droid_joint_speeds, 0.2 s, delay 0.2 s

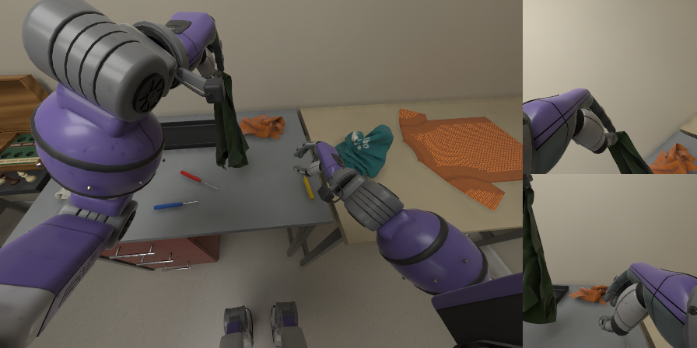R joints 13 44 -20 137 -4 -47 78, 445 -138 962, 49 47 -73, 87 -27 41, 23, tips 15 27 124, 23 65 125, 7 65 125, -10 40 65. L joints 67 18 -31 137 10 -95 34, 507 46 1181, 59 -15 -79, -77 19 -61, 0, tips 15 -41 123, 18 -54 124, 7 -45 63, -10 -43 56. Torso joints 465. Base. Head -5 55. Camera 142 -6 1342, 57 -5 -82, -9 -100 0

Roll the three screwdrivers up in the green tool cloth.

[-0.19, -0.49, 0.01, 0.02, -0.38, -0.04, 0.18, 0.73, 0.000, 0.000, 0.000, 0.000, 0.000, 0.000, 0.000, 0.000, 0.000, 0.000, 0.000, 0.000, 0.10, -0.12, -0.14, -0.05, -0.29, -0.32, 0.12, 1.00, 0.000, 0.000, 0.000, 0.000, 0.000, 0.000, 0.000, 0.000, 0.000, 0.000, 0.000, 0.000, 0.000, 0.000, 0.000, 0.00, 0.00, 0.00]
